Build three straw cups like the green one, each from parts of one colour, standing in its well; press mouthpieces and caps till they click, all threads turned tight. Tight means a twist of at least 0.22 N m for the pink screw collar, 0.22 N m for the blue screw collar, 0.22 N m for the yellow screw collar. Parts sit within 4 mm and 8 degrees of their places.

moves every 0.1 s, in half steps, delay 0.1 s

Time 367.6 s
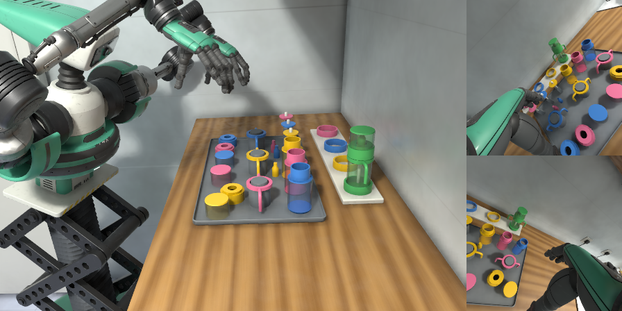C525 R480550456499600500595501467096t515488623i521606624m504606625r487607622l472604602e406534403 L489569543499600500405499532096t515512623i521394624m504394625r487393622l472396602e443566619

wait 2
Li501500500r500511501l500502501
Li502500500m501500500r500542494l502524507
Li502500500m502500500r502563467l506554496
Lr503550448l507560468
Ll505538455
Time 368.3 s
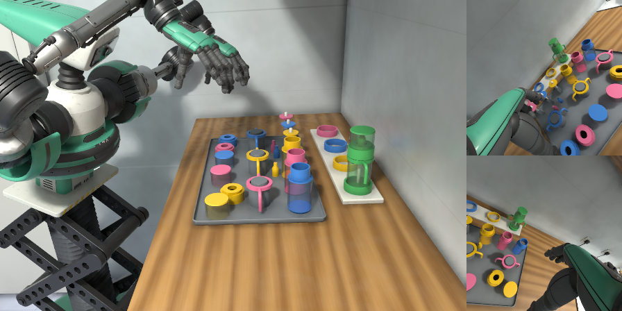C525 R480550456499600500595501467096t515488623i521606624m504606625r487607622l472604602e406534403 L489569543499600500405499532096t515512623i523395624m505394625r488438613l474424609e443566619

Ll501511465
Ll500500486
Lr500499495l500499494
hold
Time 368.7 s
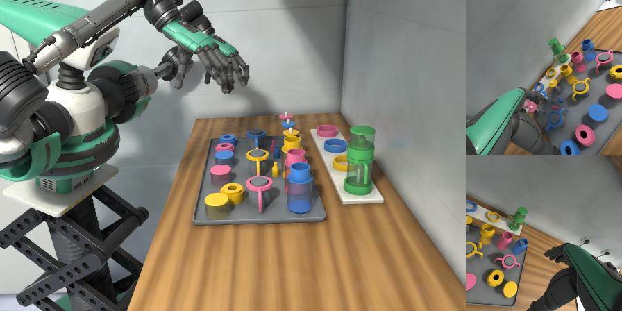C525 R480550456499600500595501467096t515488623i521606624m504606625r487607622l472604602e406534403 L489569543499600500405499532096t515512623i523394624m506394625r490461570l478462563e443566619

Ri501500500r500489501l500498501 Lr500500498
Ri502500500m501500500r500458494l502476507 Lr500500499
Ri502500500m502500500r502437467l506446496
Rm502500500r503450448l507440468
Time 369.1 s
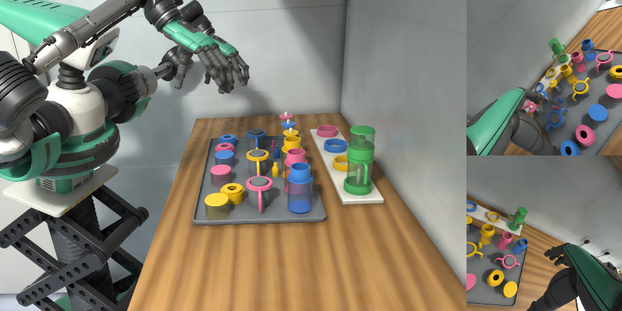C525 R480550456499600500595501467096t515488623i522605624m504606625r487589622l472597606e406534403 L489569543499600500405499532096t515512623i523394624m506394625r490460567l479461560e443566619

Rl505462455
Rl501489465
Rl500500486
Rr500501495l500501494
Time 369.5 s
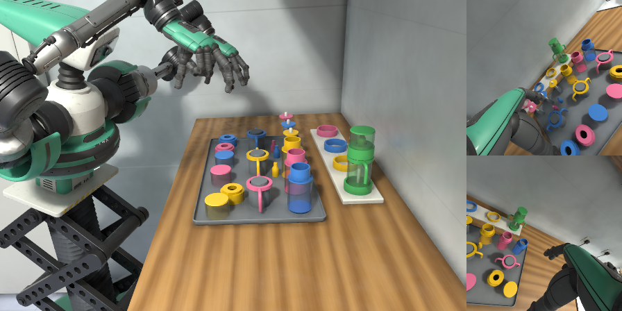C525 R480550456499600500595501467096t515488623i523606624m506606625r490539571l479538566e406534403 L489569543499600500405499532096t515512623i523394624m506394625r490460566l479461560e443566619

R498490501e506502500 L498492501
R494474502499500498500e513500502 L496474501499500498500e507490496
R494458502e514490504 L496458501e515486489
R496454501e511480507 L496456501e515480487
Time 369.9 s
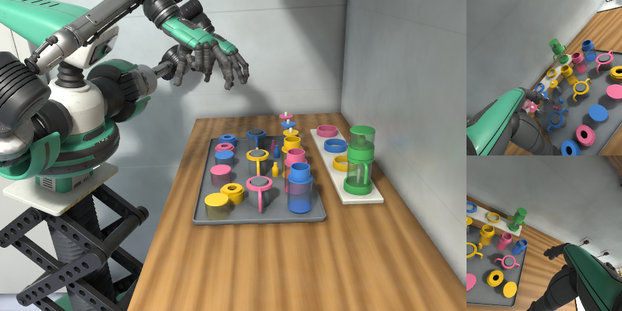C525 R480547456500600500595500467096t515488623i523606624m506606625r490540566l478539560e407534404 L489566543500600500405500532096t515512623i523394624m506394625r490460566l479461560e444565619

R502462499e506478506 L500462500e511478488
R506480498501500502500e508488504 L504478499501500502500e511490488
R506498498e509502501 L506496498e513508487
Le508512493
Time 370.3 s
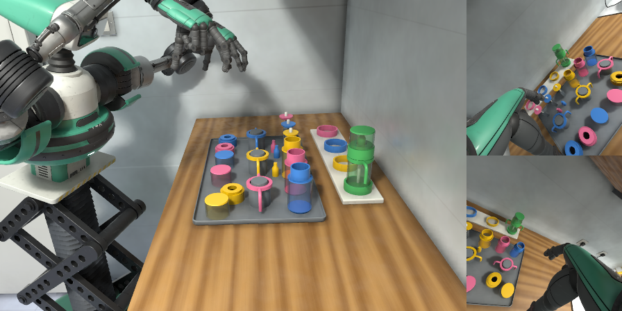C525 R480539456500600500595500467096t515488623i523606624m506606625r490540566l479539560e409530405 L488558544500600500405500533096t515512623i523394624m506394625r490460566l479461560e446562616

hold
hold
R498496501
B500499498
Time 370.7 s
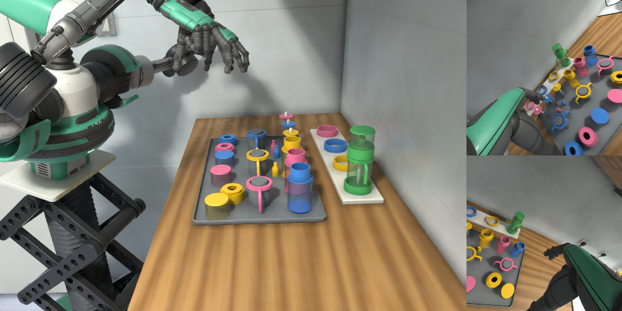C525 R481540456499600500595501467096t515488623i523606624m506606625r490540566l479539560e410531405 L489559543500600500405499533096t515512623i523394624m506394625r490460566l479461560e448563615

B498494489
B494487473
B491479457
B488473445
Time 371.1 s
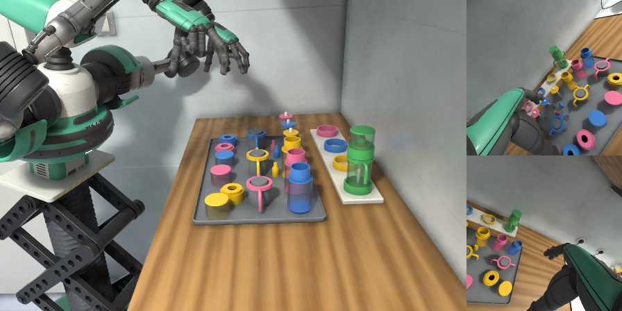C525 R478540451499600500593501464096t515488623i523606624m506606625r490540566l479539560e404531401 L489559538499600500407499536096t515512623i523394624m506394625r490460566l479461560e449563610

B486468436
B484467431
B485467432
B486470437
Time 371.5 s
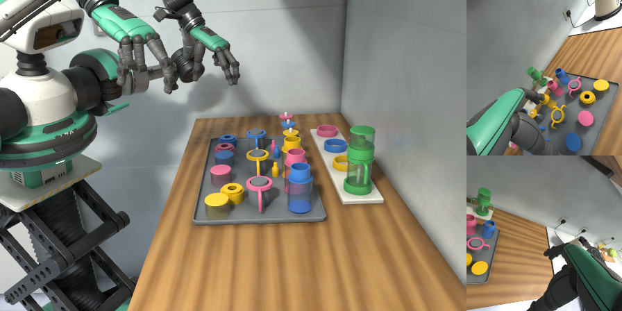C525 R453540420499600500585501447096t515488623i523606624m506606625r490540566l479539560e373531387 L481558504500600501415499553096t515512623i523394624m506394625r490460566l479461560e456563584

B488474446
B491481459
B495488475
B500497490
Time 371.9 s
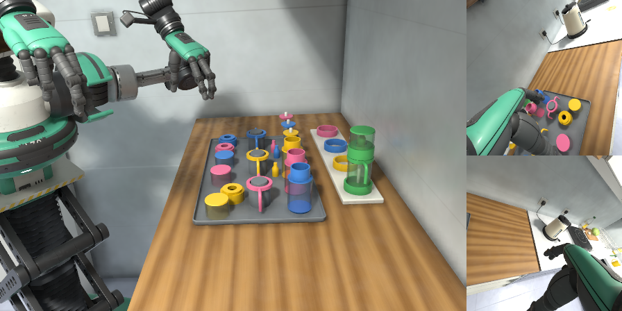C525 R428540399500600501575500434096t515488623i523606624m506606625r490540566l479539560e344531379 L469558477500600501425499566096t515512623i523394624m506394625r490460566l479461560e458563560

B507505499
B513512501
B516514501
B512511500
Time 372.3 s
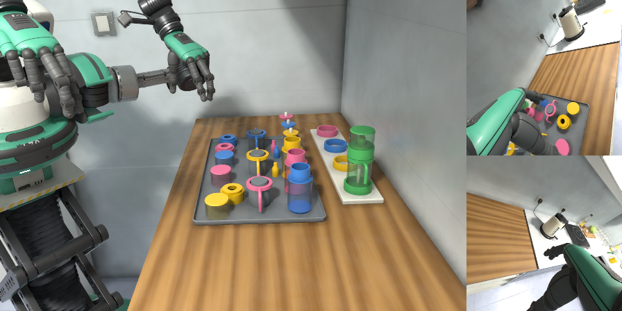C525 R429539398500600500574500433096t515488623i523606624m506606625r490540566l479539560e345531378 L471558475500600500426500567096t515512623i523394624m506394625r490460566l479461560e462563557

hold
hold
hold
hold
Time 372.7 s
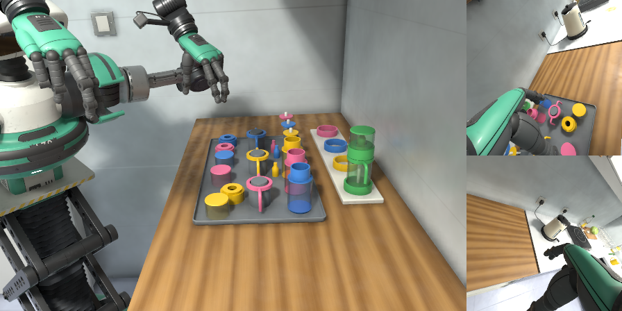C525 R435540398499600500574501433096t515488623i523606624m506606625r490540566l479539560e349531378 L477559475499600501426499567096t515512623i523394624m506394625r490460566l479461560e466563557

hold
hold
hold
hold
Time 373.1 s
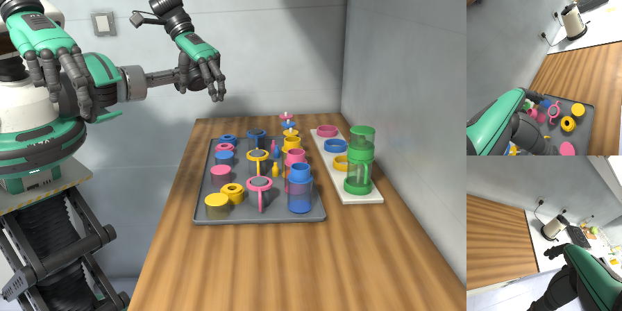C525 R434540398499600500574501433096t515488623i523606624m506606625r490540566l479539560e349531378 L476559475500600501426499567096t515512623i523394624m506394625r490460566l479461560e466563557

hold
hold
R502500499
R507504496501502497500
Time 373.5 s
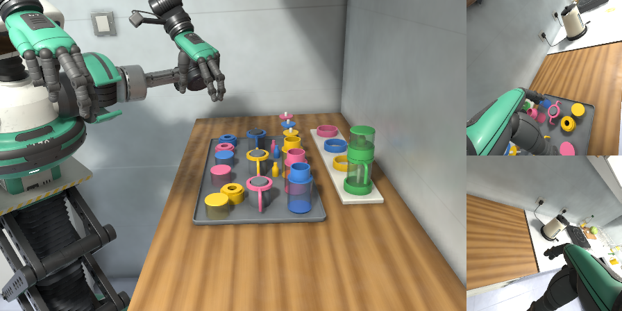C525 R434540398500600500574500433096t515488623i523606624m506606625r490540566l479539560e349531378 L475558475500600500426500567096t515512623i523394624m506394625r490460566l479461560e466563557

R514510491501502491500
R523518486503504484500e487508492
R530526482506506479500e480508490
R539534477508506474500e477514487
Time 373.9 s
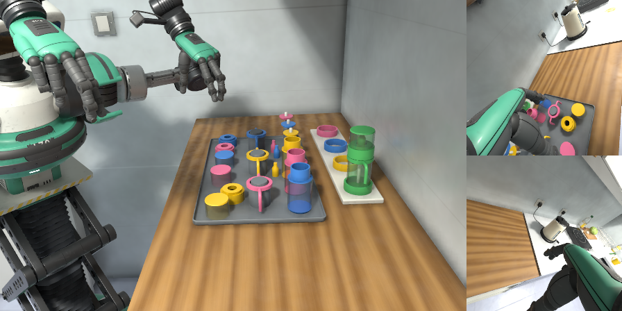C525 R437542396506600502573497432096t515488623i523606624m506606625r490540566l479539560e348532377 L476558475500600500426499567096t515512623i523394624m506394625r490460566l479461560e466563557

R544542475509506470500e472518484
R544548475512504467500e467520483
R541554478517502463500e462528481
R536560482521500462500e456530481
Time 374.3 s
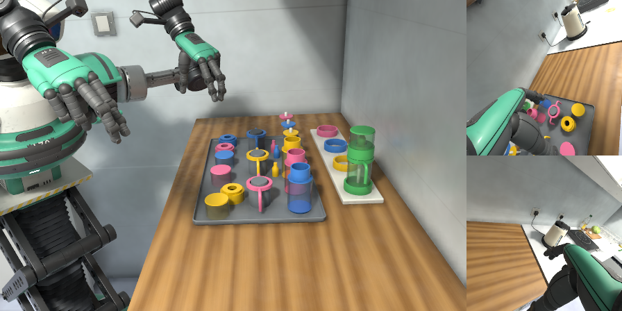C525 R447551391526596508568487428096t515488623i523606624m506606625r490540566l479539560e342536374 L476558475500600500426499567096t515512623i523394624m506394625r490460566l479461560e466563557

R530566488526496462500e455530483
R519566494530494463500e449530485
R508568498533492466500e448530488
R497566497534492468500e449526491
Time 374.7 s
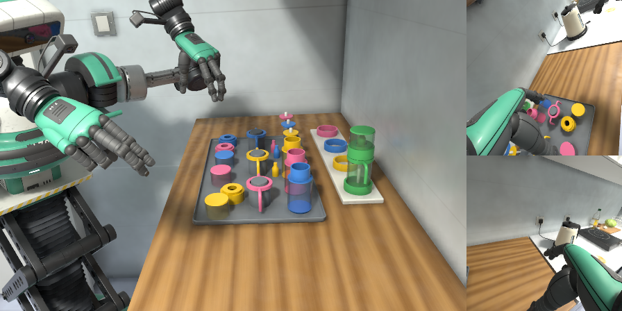C525 R454564389551582525565482426096t515488623i523606624m506606625r490540566l479539560e332542371 L476558475500600500426499567096t515512623i523394624m506394625r490460566l479461560e466563557

R486564496533490471500e448522496
R473560494532490475500e447520498
R465558495533488479500e449522498
R460552498531488484500e454516500
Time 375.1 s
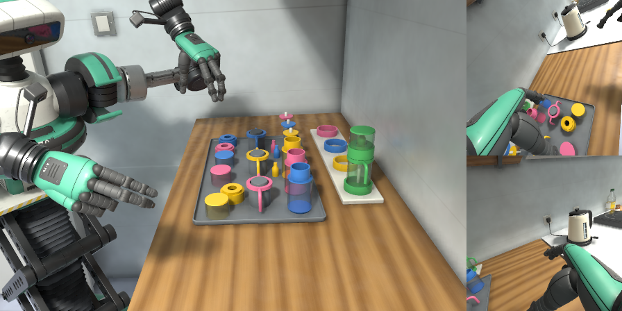C525 R452577389564561547567486427096t515488623i523606624m506606625r490540566l479539560e321547369 L476558475500600501426499567096t515512623i523394624m506394625r490460566l479461560e466563557

R456548502528488489500e461512502
R456542508527486491500e465510503
R461534509523488493500e472508505 Le501502502
R467526509518490496500e480502502
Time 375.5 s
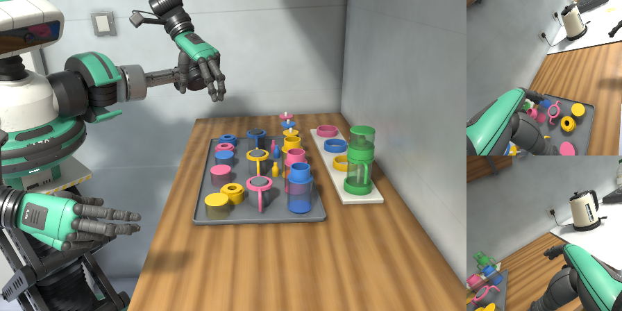C525 R443587391564543564572495431096t515488623i523606624m506606625r490540566l479539560e312551370 L476558475500600501426499567096t515512623i523394624m506394625r490460566l479461560e466563557

R476518510512492498500e486502502 Le501502497
R487512506508496499500e494504500
hold
hold
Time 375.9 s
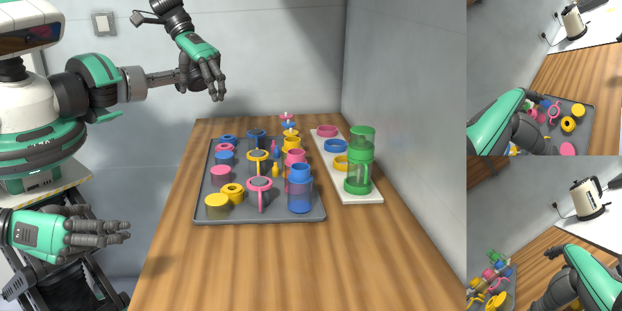C525 R438590392561534571576500435096t515488623i523606624m506606625r490540566l479539560e308552371 L476558475500600500426500567096t515512623i523394624m506394625r490460566l479461560e466563557

hold
hold
hold
R503502503i500498501 L503502503i500502501
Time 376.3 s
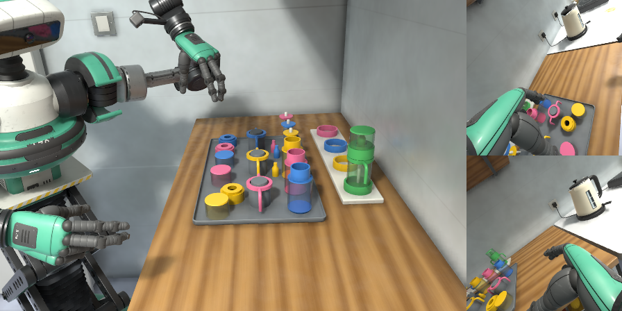C525 R437591392561534571576500435096t515488623i523606624m506606625r490540566l479539560e308552371 L476558475500600501426499567096t515512623i523394624m506394625r490460566l479461560e466563557

R522518516t500506501i500491501m500494500 L525514511500504500500t500494501i500509501m500506500
R543538528t500511501i500486501m500488500 L550530519500510500500t500489501i500514501m500512500
R555552535t500512501m500488500 L567540525500512500500t500488501i501512500m500512500
R560554537t500506500i501497500m500495500 L574544528499514498500t500487500i501510500m500512500
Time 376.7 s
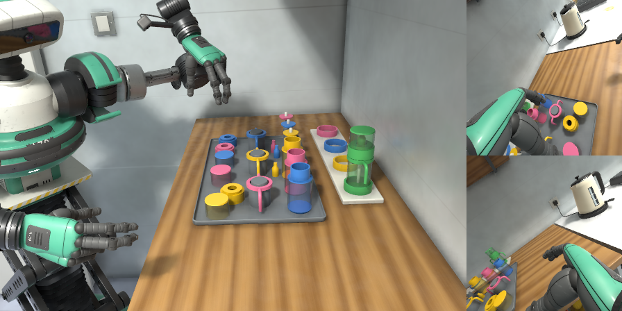C525 R442595396561534572576500435089t515494624i523596626m506600625r490540566l479539560e313559369 L481562477500600501428499570089t515506624i523404626m506400625r490460566l479461560e462563563

R560556537t500503500e556600503 L577546530499514498500t500488500i500511500m500512500
R558562538t500515501i500492501m500493500r500500498l500501498e555602514 L581548530499516498500t500488500i500504500m500512500
R543566528t500502500i500499500m500497500r500500499l500501500e540588519 L586550531498516501500t500494500i500504500m500505500
R526560515t500511500i499496500m500494500r500500499l501500499e521570520 L586550533498516501500t500496500i500503500m500504500
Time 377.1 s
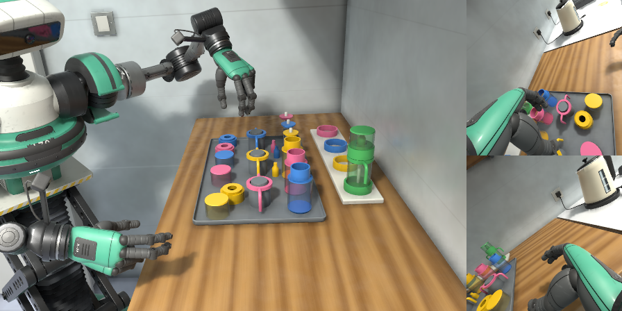C525 R455608404561534572576500435073t515504625i524591626m506593625r490540566l478539559e325579369 L497572483500600501436499577059t515491624i524417626m506416625r490460566l479461560e454559573

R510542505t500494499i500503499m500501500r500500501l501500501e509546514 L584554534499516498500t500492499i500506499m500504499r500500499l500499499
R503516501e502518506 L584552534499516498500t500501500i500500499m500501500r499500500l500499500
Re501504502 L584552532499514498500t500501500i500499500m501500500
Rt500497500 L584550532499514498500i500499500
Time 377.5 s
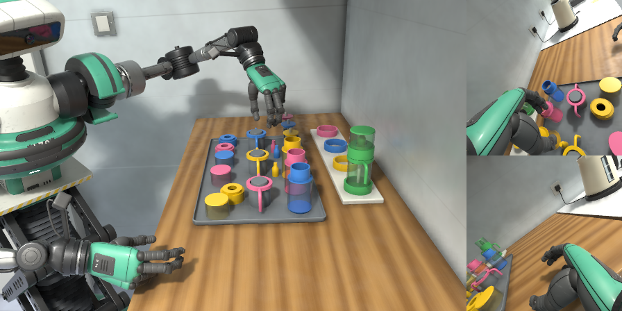C525 R458617406561534572576500435070t515505624i523590625m506590625r490540566l479539559e328588372 L516583490499600500446499584049t515484624i524421625m506420625r490460566l478461559e454559573

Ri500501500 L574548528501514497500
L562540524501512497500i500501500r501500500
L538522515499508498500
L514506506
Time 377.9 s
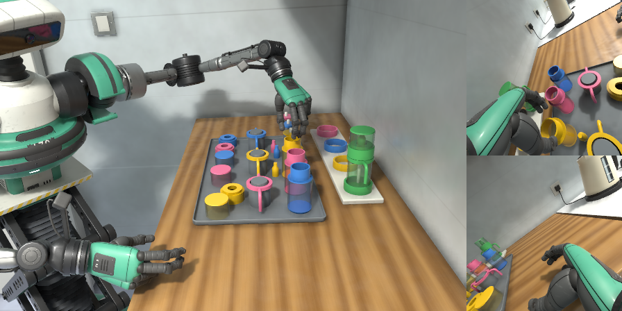C525 R458617406561534571576500435074t515502624i524591625m506591625r490540566l479539560e328588372 L532593496500600500455500589052t515487624i524420625m507420625r490460566l478460560e459565568

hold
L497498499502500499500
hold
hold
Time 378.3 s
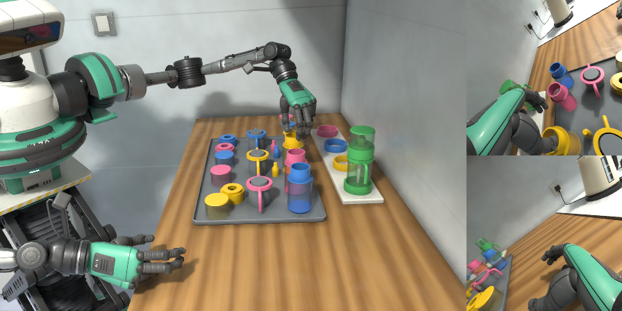C525 R458617406561534571576500435074t515502624i524591625m506591625r490540566l479539560e328588372 L534594497500600500457500590052t515487624i524420625m507420625r490460566l478460560e460566566

L501498516
L503496535
L504502539
L502514531
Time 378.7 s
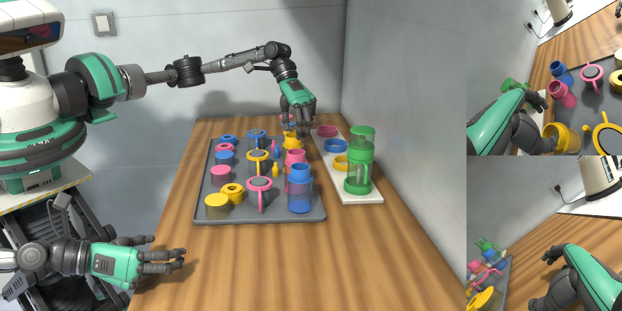C525 R458617406561534571576500435074t515502624i524591625m506591625r490540566l479539560e328588372 L535594500500600500457500590052t515487624i524420625m507420625r490460566l478460560e459565568

L501528516
L499534504
L500524500
hold
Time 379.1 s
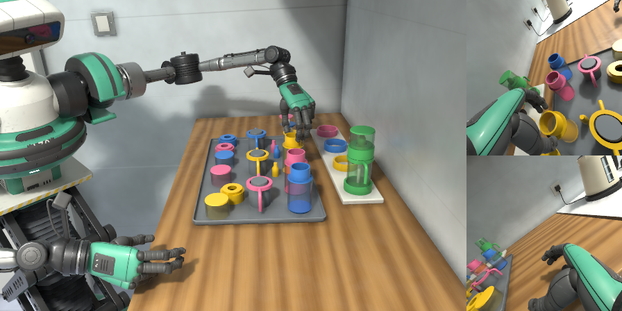C525 R458617406561534571576500435074t515502624i524591625m506591625r490540566l479539560e328588372 L535599505500600500457500590052t515487624i524420625m507420625r490460566l478460560e457563571

hold
Lt500497500i500503500m499503500
Lt500492500i500508500m499508500
Lt500495500i500505500m500505500
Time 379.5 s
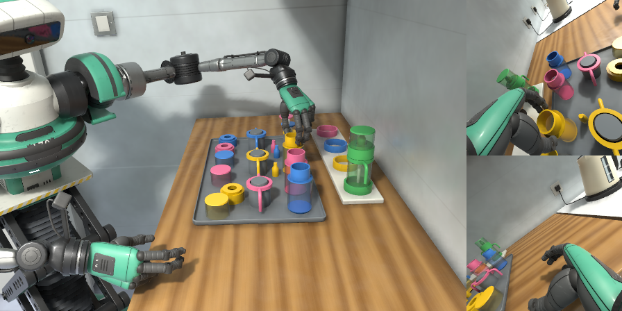C525 R458617406561534571576500435074t515502624i524591625m506591625r490540566l479539560e328588372 L535600505500600500457500590049t515485624i524422625m506421625r490460566l478460560e457563571

Lt500494500r500500499l501500499
Lt501489499i499504500m500503499r500500497l501500498
Lt501482497i499508499m500507498l501500497
L500494500r500500497
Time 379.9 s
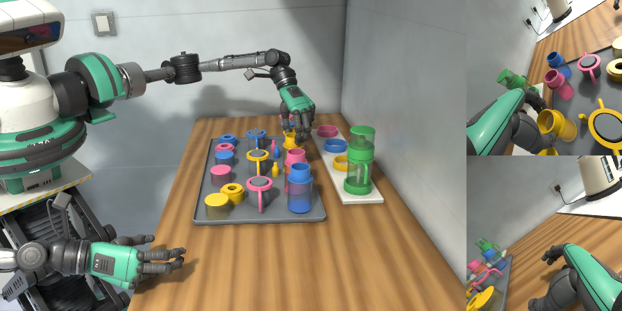C525 R458617406561534571576500435074t515502624i524591625m506591625r490540566l479539560e328588372 L535600505500600500457500590039t515480624i524425625m506425625r490460564l479460558e457563571

L500466500t501482496i499512498m500510498r500500497l500500498
L497432499l500500498
L487410487r500500497l500500498
L476406472l500499498
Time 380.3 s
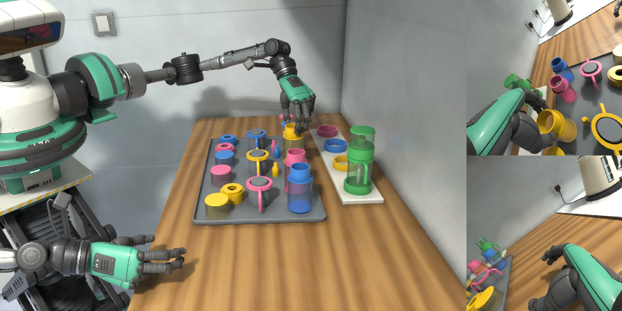C525 R458617406561534571576500435074t515502624i524591625m506591625r490540566l479539560e328588372 L535591504500600500456500590038t515479624i524426625m506427625r491460561l479460555e457564570

L460426448r500500497l500499498
L445454427e510500486
L435482416r499499498l500499498
L432498413
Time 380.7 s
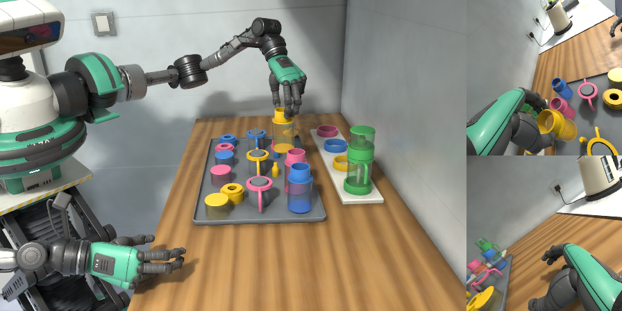C525 R458617406561534571576500435074t515502624i524591625m506591625r490540566l479539560e328588372 L525577492500600500456500590038t515479625i524426625m506427625r491460558l479459553e461565565

L431506411
L432506413t502481496r500499499l500500499
L432506413
L432506413
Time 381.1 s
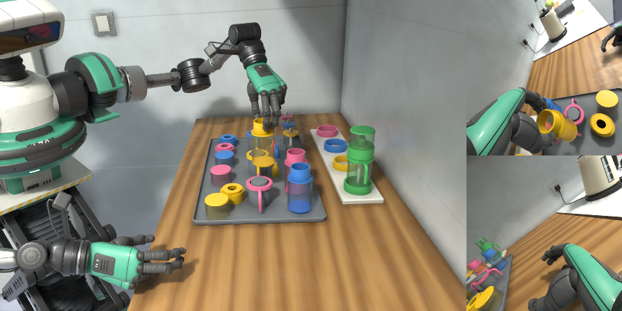C525 R458617406561534571576500435074t515502624i524591625m506591625r490540566l479539560e328588372 L510579473500600501456500590038t515479625i524426625m506427625r490459557l478459552e463567561

L434506412498500501500r500498499
L434506412
L432506413e524512438
L432506413
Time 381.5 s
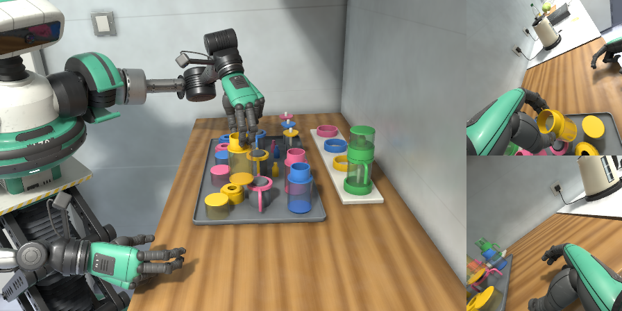C525 R458617406561534571576500435074t515502624i524591625m506591625r490540566l479539560e328588372 L496580454500600500456500590038t515479625i524426625m506427625r490457556l478459551e469572550

L432506413
L432506413
L436518418
L442528426
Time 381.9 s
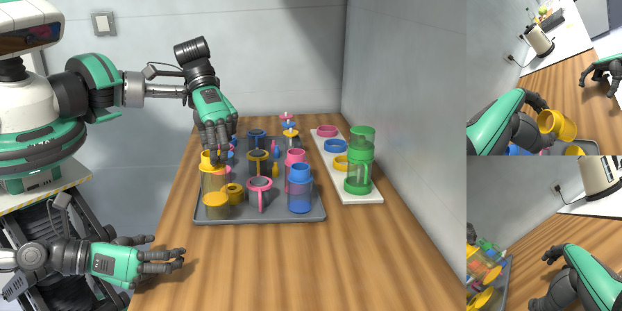C525 R458617406561534571576500435074t515502624i524591625m506591625r490540566l479539560e328589372 L481582435501600500456500590038t515479625i524426625m506427625r490457556l478459551e473574534

L457538445
L471542463499500503500
L482548478
L490552489
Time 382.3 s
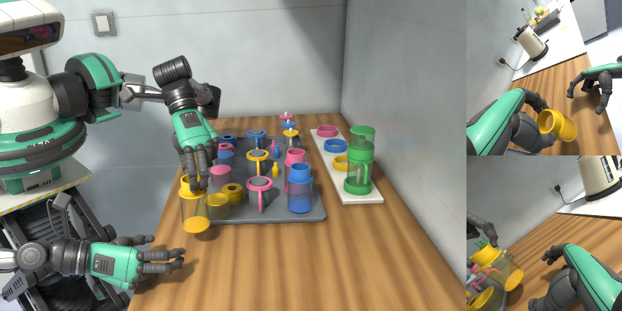C525 R458617406561534571576500435074t515502624i524591625m506591625r490540566l479539560e328589372 L473590424500600500456500590038t515479625i524426625m506427625r490457556l478459551e473578523

L494552494
L497548497
L500536500e497506511
L501522502
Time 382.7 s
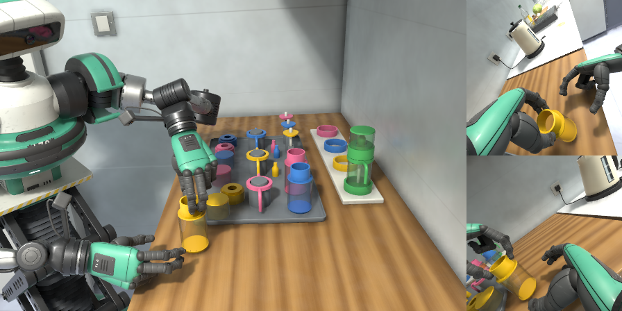C525 R458617406561534571576500435074t515502624i524591625m506591625r490540566l479539560e328589372 L472602422499600500456500590038t515479625i524426625m506427625r490457556l478459551e472583524

hold
L503512501502500499500
hold
Lt503481496
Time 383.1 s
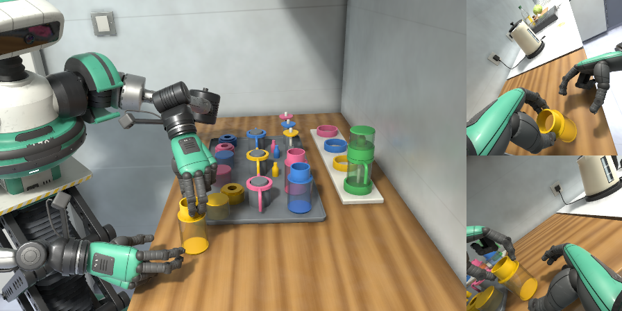C525 R458617406561534571576500435074t515502624i524591625m506591625r490540566l479539560e328588372 L472602422500600499456501590038t515479625i524426625m506427625r490457556l478459551e472582525

hold
L503506501
L503502501t502486497i499508499m500506499
Lt500495499i500503499m500502499
Lt500501500i500499500m500499500
L501502502t500501500
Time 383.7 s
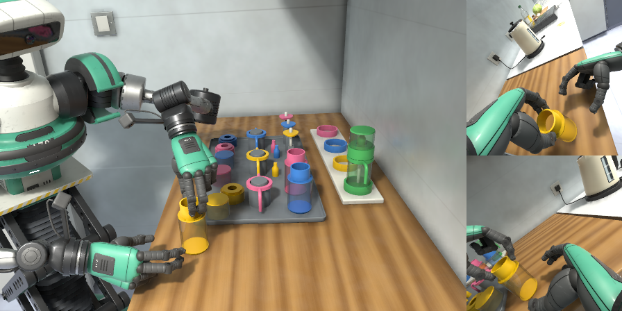C525 R458617406561534571576500435074t515502624i524591625m506591625r490540566l479539560e328589372 L472602422500600500456500590039t516480625i524426625m507427625r490457556l478459551e472582524

L501502502t500501500i500498500m500498500
Lt500502500i500498500m500498500
Lt500506500i500495500m500495500r500501501l500501501
Lt499505500i499496500m500496500r500501502l500501504
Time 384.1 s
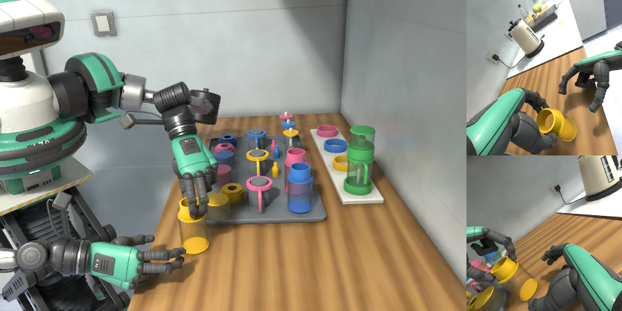C525 R458617406561534571576500435074t515502624i524591625m506591625r490540566l479539560e328589372 L472602423500600500456500590044t516482625i524423625m507424625r490457556l478459551e472582525

Lt499503500i499498500r500502506l500501503
Lr500501504l501501506
L500494500t500502500i500498500m500497500r500501507
L501470502t500507500i500493500m500492500r500501505l501501504
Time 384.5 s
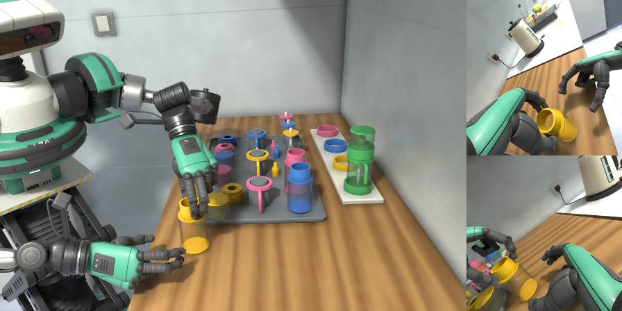C525 R458617406561534571576500435074t515502624i524591625m506591625r490540566l479539560e328588372 L472602423500600500456500590051t515487625i523420625m507421625r490459561l478460557e472582525

L503448510500498500500t500509500i500491500m500490500r500501503
L515454533500488500500i500493500r500500501
L527474558500478500500r500500501
L536496579500472500500
